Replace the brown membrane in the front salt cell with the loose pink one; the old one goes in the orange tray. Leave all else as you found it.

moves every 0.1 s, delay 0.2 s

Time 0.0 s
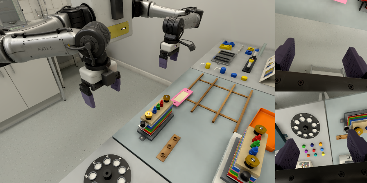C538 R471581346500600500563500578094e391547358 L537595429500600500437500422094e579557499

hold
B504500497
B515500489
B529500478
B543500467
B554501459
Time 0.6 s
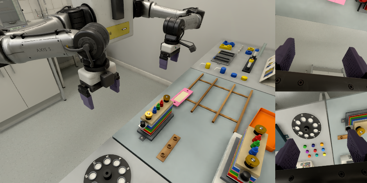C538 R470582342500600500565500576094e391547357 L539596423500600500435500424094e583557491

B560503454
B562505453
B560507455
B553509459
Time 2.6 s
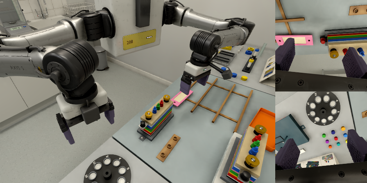C538 R469582314500600500582500557094e395547347 L555595377500600500419500442094e613557433

R521511521500524500474 L528496498500500500490
R526514527500529500500 L536495498
R530516531500532500472 L543494497500500500496
R533517534500534500500 L547494497
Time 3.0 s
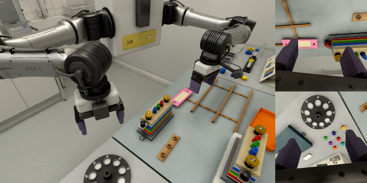C538 R476585321500600500594500533083e397547345 L564594376500600500419500442083e616556437

R534518534500534500481e525504486 L548493497500500500496
R534518535500534500500e527504486 L547493496
R534517535500534499491e533504486 L546494496500500500497
R533517534501534499500 L539495497
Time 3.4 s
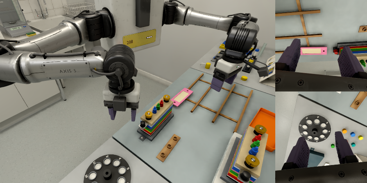C538 R489593336500600499599500486051e406550340 L584591375500600500419500442075e622555445

R532516532500533500495 L532496498500500499496
R528515528500530500500 L523496498
R523512524500526500500 L517498499
R517509518500519499500 L508499500
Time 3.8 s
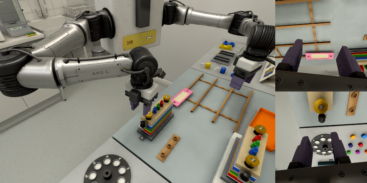C538 R503600350499600500581500441038e421552335 L599589374500600500419500442068e625553451

R512506512500511499500 L502500500
R506503506500505500500
hold
hold
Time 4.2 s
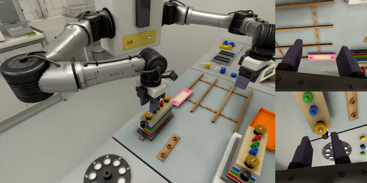C538 R509603357500600500564500424038e432555333 L603589374500600500419500442068e626553452

R499500499
R499501499
R499506500
R499513500
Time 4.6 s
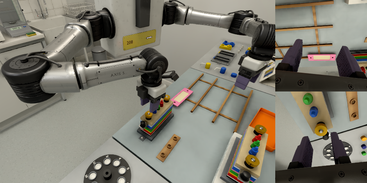C538 R509603357500600500564500423038e431556333 L602589374500600500419500442068e626553452

R499518500
R500519500
R500517500
R500514500
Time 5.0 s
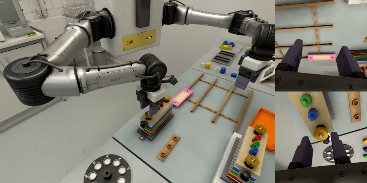C538 R509609357500600500564500423038e431558333 L602589374500600500419500442068e626553452

R500508500
R500503500
hold
R500500500500500500462
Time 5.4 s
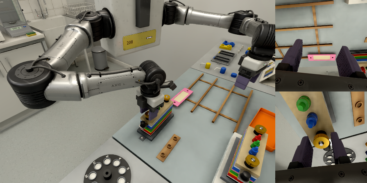C538 R509614357500600500564500423038e431561333 L602589374500600500419500442068e626553452

hold
hold
hold
hold
hold
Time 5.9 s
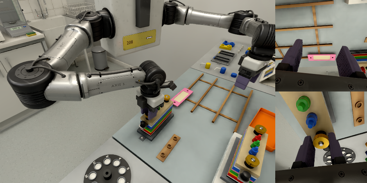C538 R509614357500600500564500423029e431561333 L602589374500600500419500442068e626553452

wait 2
R500500500500475500500e499494499
R500500500501450500500
R500500500501439500500
R500500500500438500500e500493499
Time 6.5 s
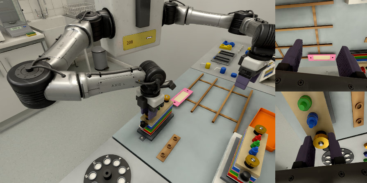C538 R509614357500600500581500441028e431559333 L602589374500600500419500442068e626553452

R500500500500438500500
R500500500500438500500
R500499500500438500500
R500499500500438500500e500493499
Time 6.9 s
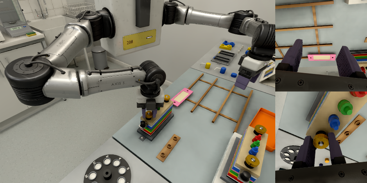C538 R509614357500600500597500526028e432557333 L602589374500600500419500442068e626553452

R499499500500438500500
R499499500500438500500
R499499500500438501500
R499499500500438501500e501493499
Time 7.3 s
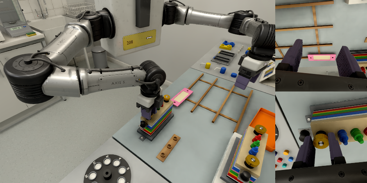C538 R509614357501600500540500592028e432556333 L603589374500600500419500442068e626553452

R499499500500438500500
R499499499500438500500
R499499499500438500500
R499499499500439501500e501493499
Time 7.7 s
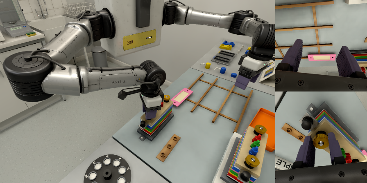C538 R509614357501600500453500588028e432554333 L603589374500600500419500442068e626553452

R499499499500439501500 Le501495502
R499499499500438500500
R499499499500438500500
R500499499500438500500
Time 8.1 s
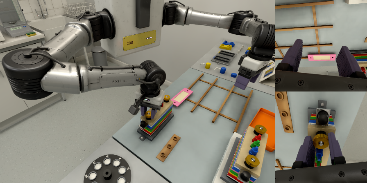C538 R509614358500600500404500529028e433552332 L602589374500600500419500442068e626553452

R500499499500438500500e502493499
R500499499500438500500
R500499499500438500500
R500499499500440500510
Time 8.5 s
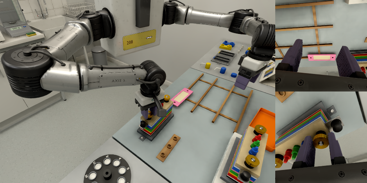C538 R509614358500600501418500443028e433550332 L602589374500600500419500442068e626552452

R500499499500448500507
R500499499500462500500e501495500
R500500500500500500500
R500501501500538500500
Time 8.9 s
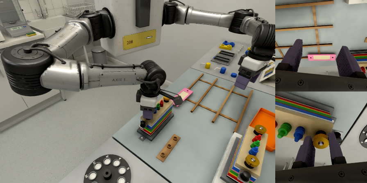C538 R509613357500600500495500400037e434548332 L602589374500600500419500442068e626552452

R500501501500557500500
R500500500500561500500e499503500
R500500499500561500500
R500500499499561500500
